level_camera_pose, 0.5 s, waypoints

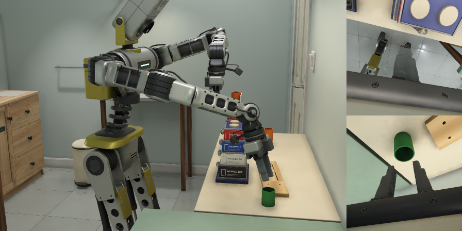R 291 477 1227, 29 94 -19, 52 1 85, 31. L 163 315 1551, 1 100 0, -19 0 -98, 0. Base. Camera 577, 0 22 98, 100 2 0
R573619557529594481552501585031 L541579638501600500481500402000 B500500500

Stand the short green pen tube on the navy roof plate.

R573628557529594481552501585062 L541579638500600500482500402000
